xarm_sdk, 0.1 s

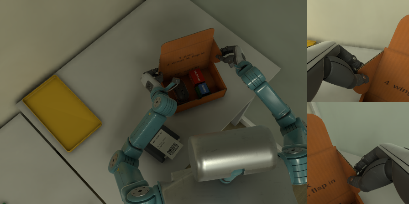R 624 -209 943, 52 56 -64, 74 -67 1, 1, tips 19 39 124, 21 58 126, 3 52 125. L 605 64 942, 58 -50 -64, -65 -76 -1, 0, tips 19 -37 125, 27 -54 127, 5 -50 123. Base. Camera -43 236 2180, 39 -9 -92, -25 -97 -1
right.set_servo_cartesian([623.7, -209.2, 942.6, 179.1, -49.9, 48.3])
right.set_gripper_position(12)
right.move_thumb(19.1, 38.7, 123.8)
right.move_index(21.0, 58.1, 125.6)
right.move_middle(3.3, 52.0, 125.0)
left.set_servo_cartesian([605.0, 63.5, 942.1, -179.4, -50.1, -41.3])
left.set_gripper_position(1)
left.move_thumb(19.0, -37.1, 125.2)
left.move_index(26.9, -54.3, 126.9)
left.move_middle(4.5, -50.2, 122.8)
base.move(0.0, 0.0, 0.0)

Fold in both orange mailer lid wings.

right.set_servo_cartesian([635.4, -229.7, 941.5, 180.7, -49.5, 61.6])
right.set_gripper_position(47)
right.move_thumb(19.1, 36.7, 123.8)
right.move_index(21.0, 61.1, 125.6)
right.move_middle(3.3, 55.0, 125.0)
left.set_servo_cartesian([605.3, 84.6, 946.1, -180.0, -49.8, -55.8])
left.set_gripper_position(31)
left.move_thumb(20.0, -35.1, 124.2)
left.move_index(28.9, -56.3, 126.9)
left.move_middle(4.5, -53.2, 122.8)
base.move(0.0, -0.3, 0.0)
